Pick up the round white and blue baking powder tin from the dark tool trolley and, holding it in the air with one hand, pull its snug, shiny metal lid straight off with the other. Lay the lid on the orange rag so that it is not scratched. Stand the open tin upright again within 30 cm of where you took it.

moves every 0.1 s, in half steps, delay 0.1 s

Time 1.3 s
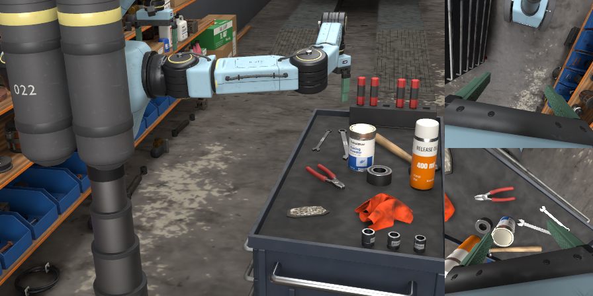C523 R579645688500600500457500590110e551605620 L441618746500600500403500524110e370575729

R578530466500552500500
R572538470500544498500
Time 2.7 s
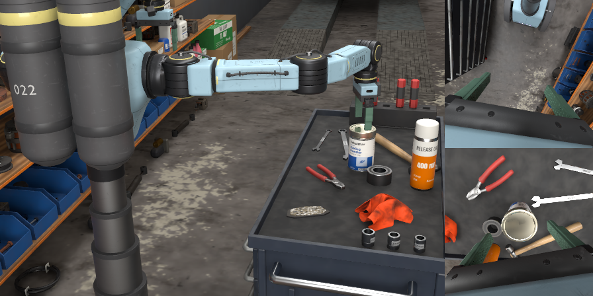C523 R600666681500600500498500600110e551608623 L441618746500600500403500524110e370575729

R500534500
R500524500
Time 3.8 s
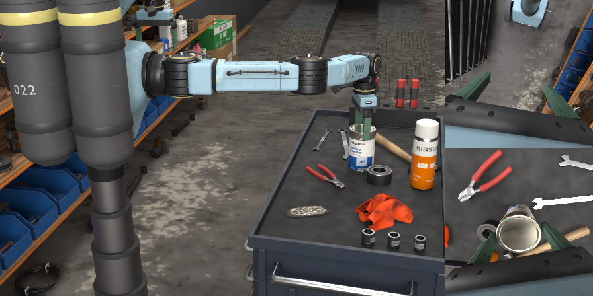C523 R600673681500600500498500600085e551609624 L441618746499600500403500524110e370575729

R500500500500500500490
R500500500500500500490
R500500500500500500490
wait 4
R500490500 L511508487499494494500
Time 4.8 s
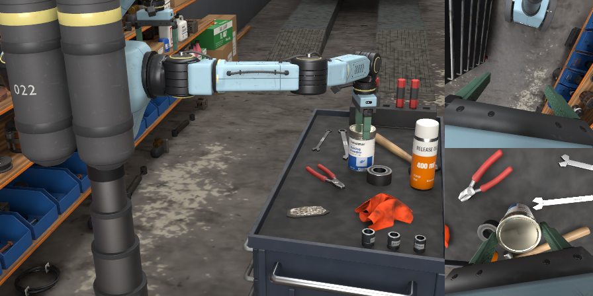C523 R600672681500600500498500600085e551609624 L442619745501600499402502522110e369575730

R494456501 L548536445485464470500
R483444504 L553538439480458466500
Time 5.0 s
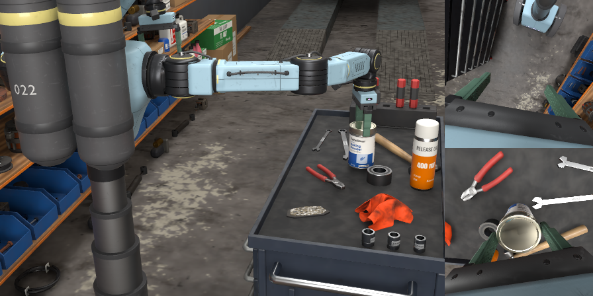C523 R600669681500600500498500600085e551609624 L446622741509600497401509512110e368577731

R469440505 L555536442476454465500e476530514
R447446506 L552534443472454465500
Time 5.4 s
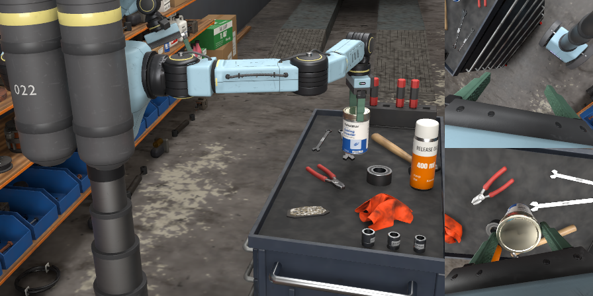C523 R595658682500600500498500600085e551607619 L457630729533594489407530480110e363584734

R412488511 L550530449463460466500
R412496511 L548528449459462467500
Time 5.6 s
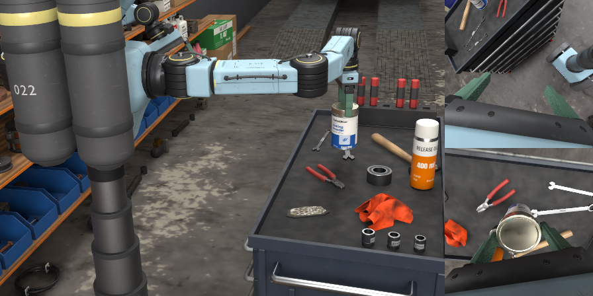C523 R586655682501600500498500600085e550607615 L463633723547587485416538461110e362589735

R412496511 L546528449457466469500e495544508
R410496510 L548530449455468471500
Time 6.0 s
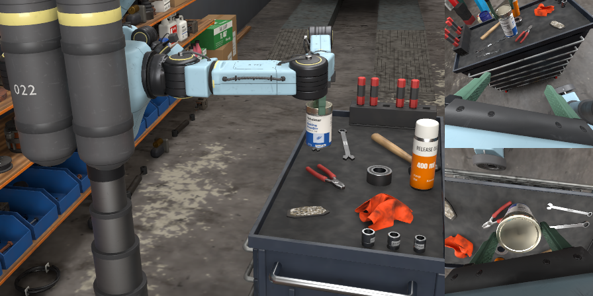C523 R564653685501600500498500600085e549606611 L475640710573564476444536425110e361599737

R445498506 L528526469470486483500
R453498505 L525524473473490485500e505616492
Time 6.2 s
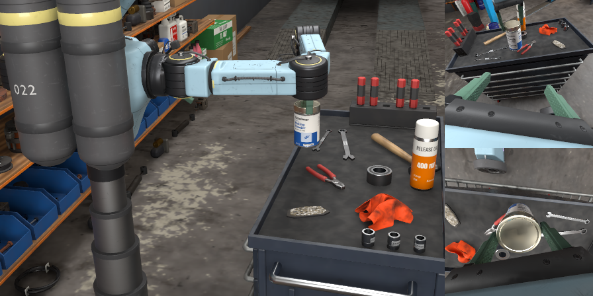C523 R556653685500600500498500600085e549606611 L479644706581553474454528415110e362605737

R451496507 L527528475471488485500e501678474
R433494509 L533544475464486482500e510686449
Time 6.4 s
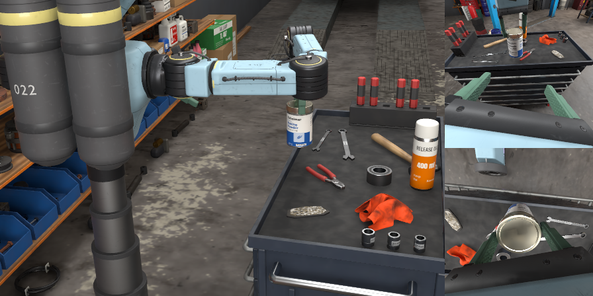C523 R551653686500600500498500600085e549606611 L482646702585545472459521411110e363616737

R419494509500502500500 L537554474462486482500e513660433
R415494509 L528550481473490487500e510612441
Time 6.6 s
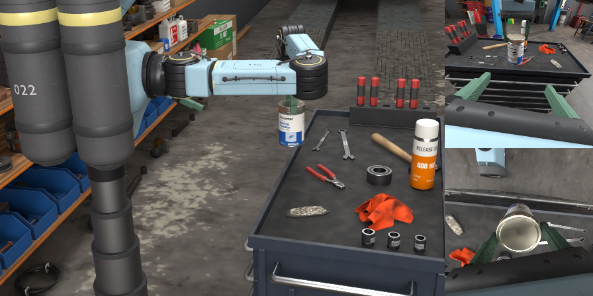C523 R544652687500600500498500600085e549606612 L486651699589536471465511407110e364637731

R412494511 L517536490487496493500e507566458
R412494511 L508520497
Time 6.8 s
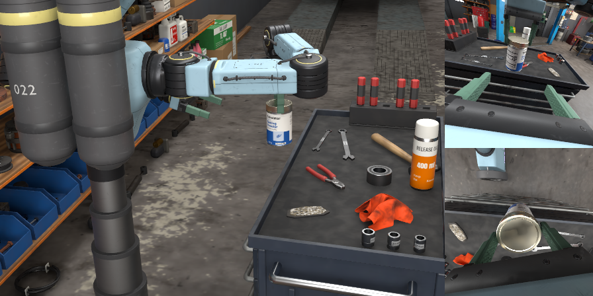C523 R534652688500600500499500600085e550606615 L489656697591528471469502405110e365650725

R417494509e504490539 Le500506496
R427496508
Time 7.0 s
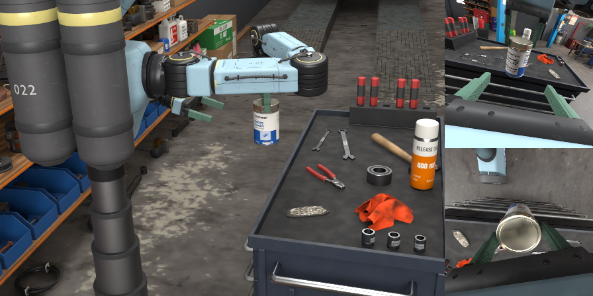C523 R524651689500600500499500600085e551606619 L490658696592526470469500405110e366653722

R443494508
R457498505
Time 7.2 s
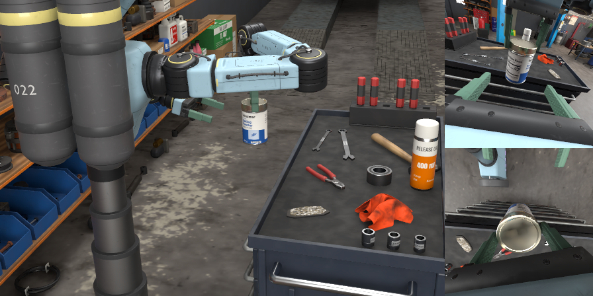C523 R516651690500600500499500600085e551605624 L490659696592526471469501405110e366654722

R472498503
R486496500
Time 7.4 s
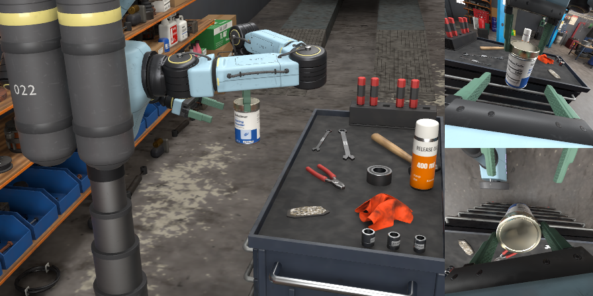C523 R511651690500600499499501600085e551604627 L490659696592526471469501405110e366653722

hold
R500498500
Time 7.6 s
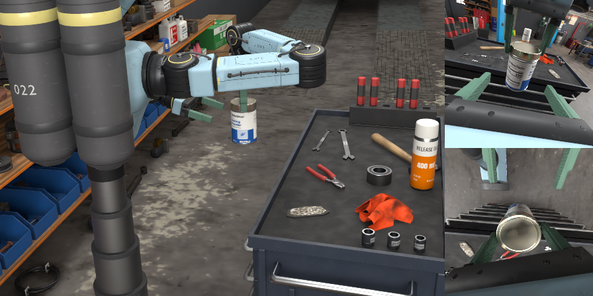C523 R509651690500600499499501600085e551604628 L490659696592526471469501405110e366653722

hold
L502502498498500500500
L517508492e516518484
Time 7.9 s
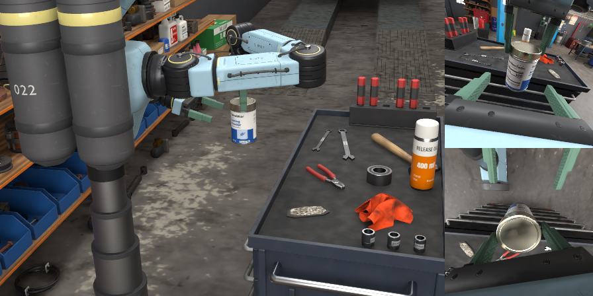C523 R509651690500600500499500600085e551604628 L490659696592526471469501405110e366653722

L536516486e536536466
L559522476e560548444
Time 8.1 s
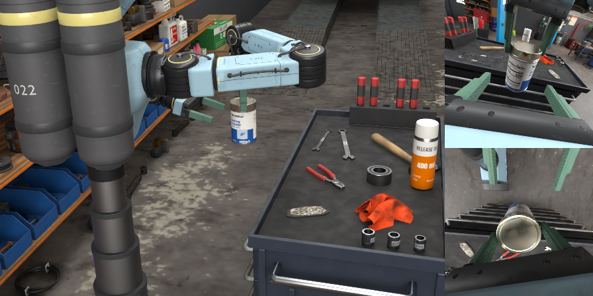C523 R509651690500600500499500600085e551604628 L492659696592526470469500405110e367655721

L574526470e574544432
L576520470e575522444
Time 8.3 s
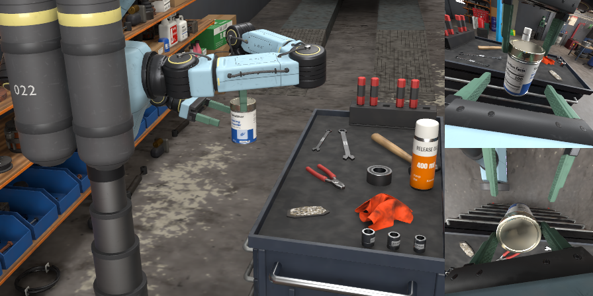C523 R509651690500600499499501600085e551604628 L498662693592526470469500405110e374660715

L567512475e566500465
L550506483e548492481
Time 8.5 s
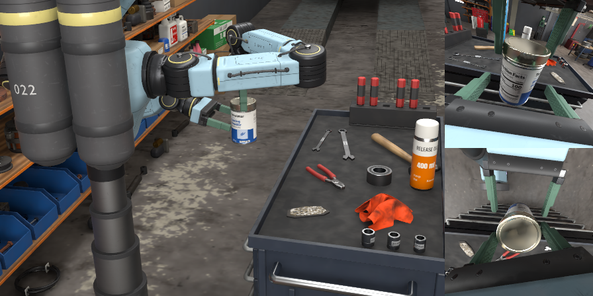C523 R509651690500600500499500600085e551604628 L506664690592526470469500405110e382663708

L533502490e531490489
L517500496
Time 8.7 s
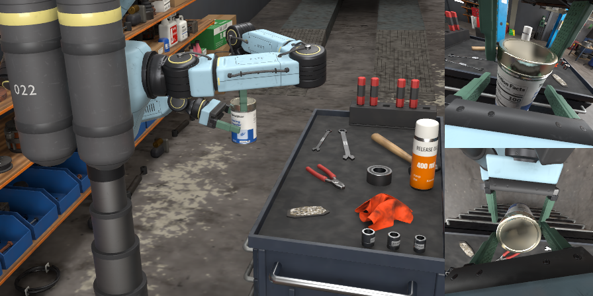C523 R509651690500600499499500600085e551604628 L512665688592526470469500405110e388662706

hold
hold
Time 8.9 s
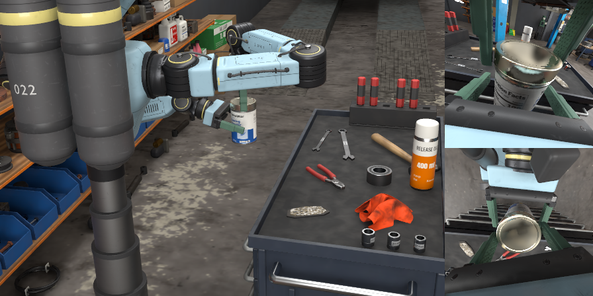C523 R509651690500600500499500600085e551604628 L515665687592526470469500405110e390661706

L498500500498500500460
L500500500498500500460
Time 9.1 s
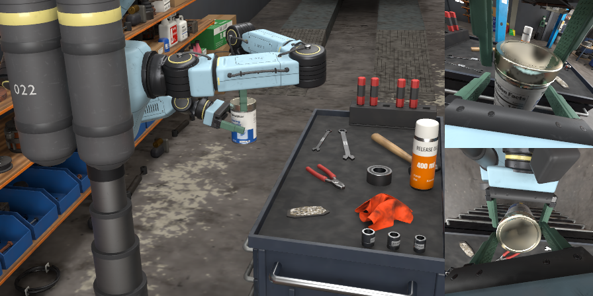C523 R509651690500600500499500600085e551604628 L515665687592526470469500405110e390661706

L500498500500500500460
L500498500500500500460
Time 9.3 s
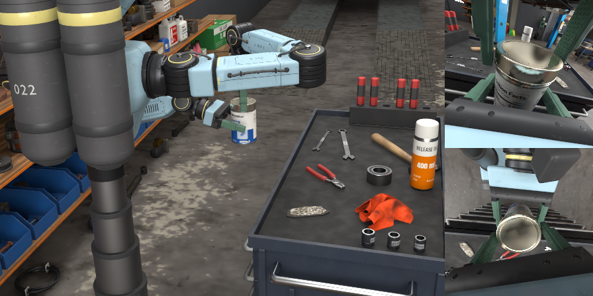C523 R509651690500600500499500600085e551604628 L515665687592525470469499405083e390661705

L498500500500500500460
L500500500500500500490
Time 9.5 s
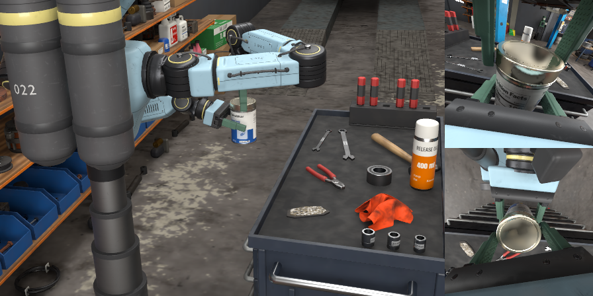C523 R509651690500600499498501600085e551604628 L515665687592525470469499405077e390661706

L500500498500500500490
R500494500 L500500498500500500490
R500486502
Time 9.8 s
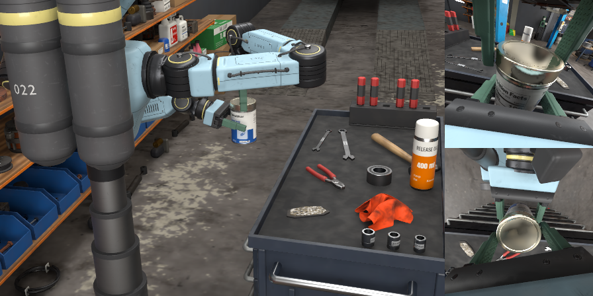C523 R509651690500600499498501600085e551604628 L515665687592525470469499405077e390661705

R500478502 L498500500
R500474502
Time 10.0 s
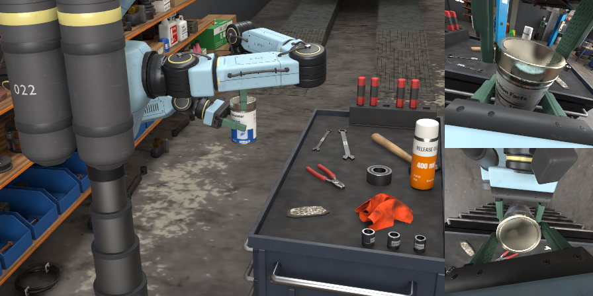C523 R509649690500600500498500600085e551604628 L515665687592526470469499405077e390661705

R500472500
R500466500
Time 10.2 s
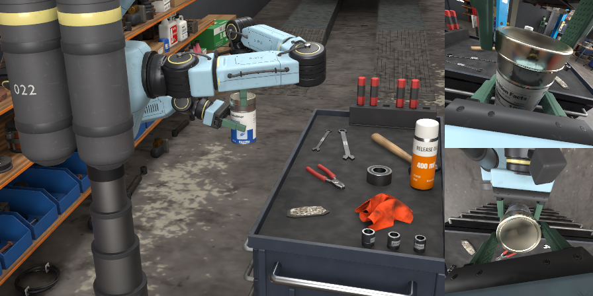C523 R509646690500600500498500600085e551603629 L514665687592526470469499405077e390661705

R498468498500500500500 L500498500
R498474500
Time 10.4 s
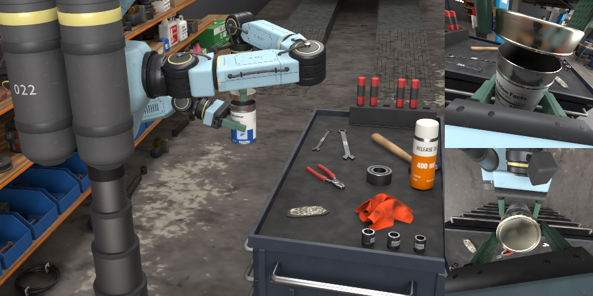C523 R509642690500600500498500600085e551602629 L514665687592526470469499405077e390661705

R500484500
hold
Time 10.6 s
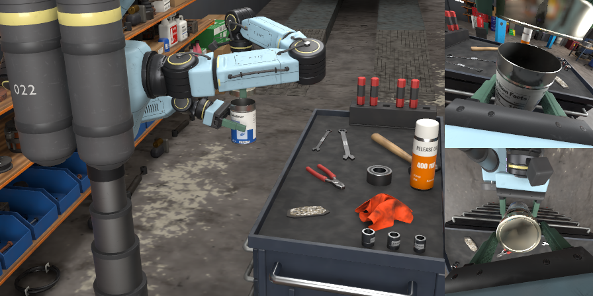C523 R509639690500600500498500600085e551601630 L514665687592526470469499405077e390661705

hold
R502500496
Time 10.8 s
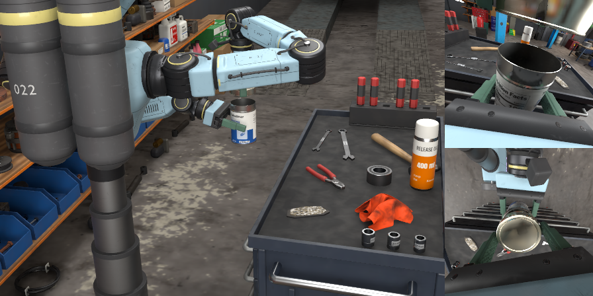C523 R509639690500600500498500600085e551601630 L514665687592526470469499405077e390661705

R514500485
R527500471
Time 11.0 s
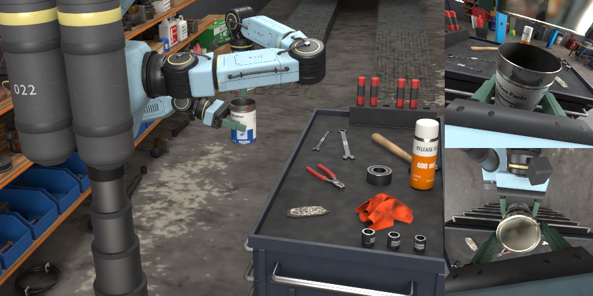C523 R510639690500600500498500600085e551601630 L514665687592526470469499405077e390661705

R548500451
R563502434
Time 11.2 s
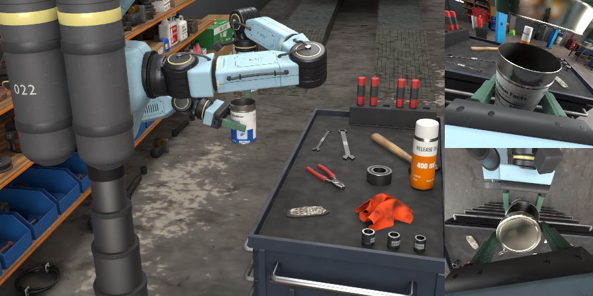C523 R514639686500600500498500600085e551602625 L514665687592526470469499405077e390661705

R572508427
R575514424
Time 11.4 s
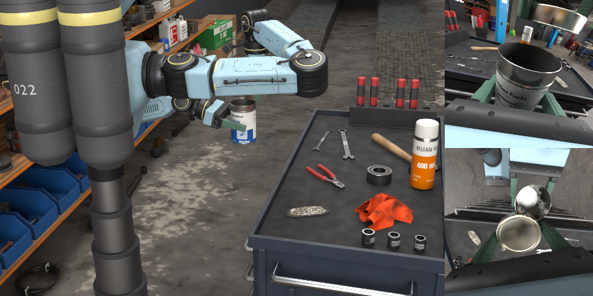C523 R521640678500600500498500600085e550605614 L514665687592526470469499405077e390661705

R574524426e466534404
R572532425e460526405
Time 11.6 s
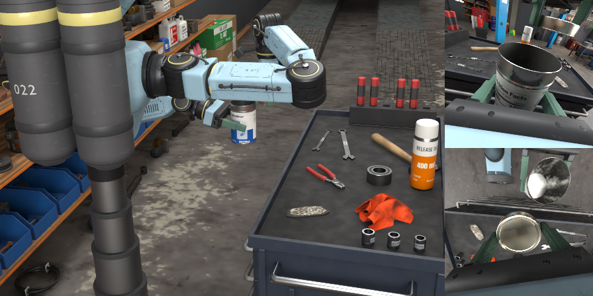C523 R530642670500600500498500600085e547608602 L514665687592526470469499405077e390661705

R572534427e455504411
R572534425e452488420
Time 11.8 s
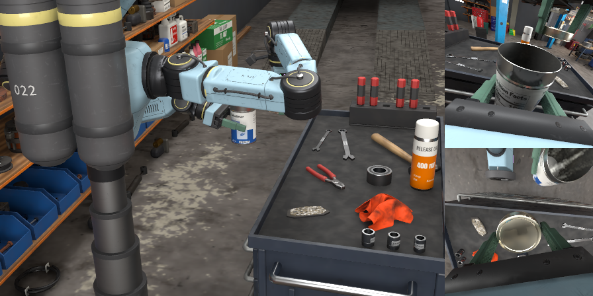C523 R538645662499600500498500600085e542611592 L515665687592526470469499405077e390662705

R572534425e453496431
R572534427e458504445
